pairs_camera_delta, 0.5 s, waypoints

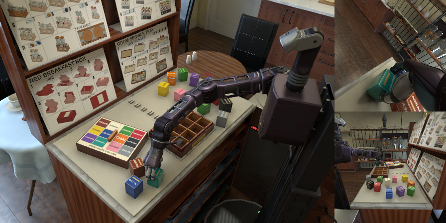R -49 252 1138, -3 77 64, -43 56 -70, 47, tips 13 10 105, 20 70 105, 5 70 105, -8 34 53, -17 33 48. Base. Camera 994, 3 -77 -64

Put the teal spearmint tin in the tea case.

position x=+0 y=-13 z=-11 rotation rx=+0.4 ry=+0.2 rz=-0.2 grip=-15 thumb thumb_x=+1 thumb_y=+22 thumb_z=-4 index index_x=-1 index_y=-12 index_z=-1 middle middle_x=+0 middle_y=-11 middle_z=-2 ring ring_x=+0 ring_y=+0 ring_z=-4 little little_x=+0 little_y=+1 little_z=-4 | base forward=+0 left=+0 turn_left=+0.0
